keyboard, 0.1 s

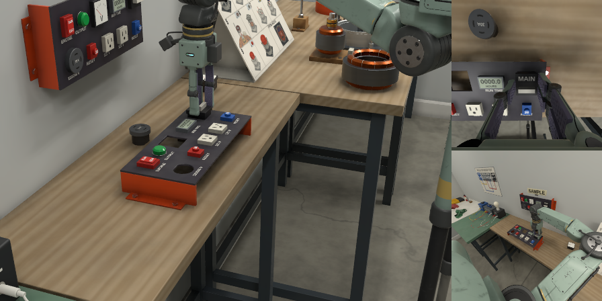R -57 502 1235, 0 100 0, 35 0 94, 40. Camera 578, 0 45 89, 100 0 0

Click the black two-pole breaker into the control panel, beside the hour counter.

> f3 x12
